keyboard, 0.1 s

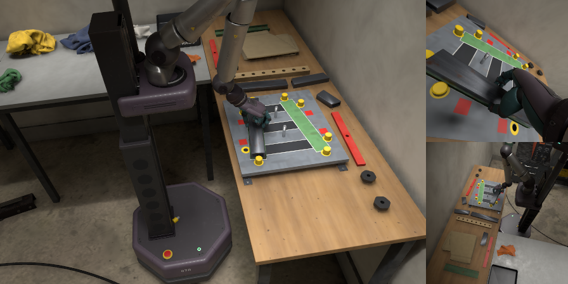R 115 889 1008, 2 100 1, 100 -2 -2, 44, tips 14 18 124, 23 77 126, 6 77 126, -10 43 56, -22 42 51. Base. Camera 1804, -4 70 72, 100 6 0

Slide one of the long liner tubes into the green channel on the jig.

> a1 f1 x15
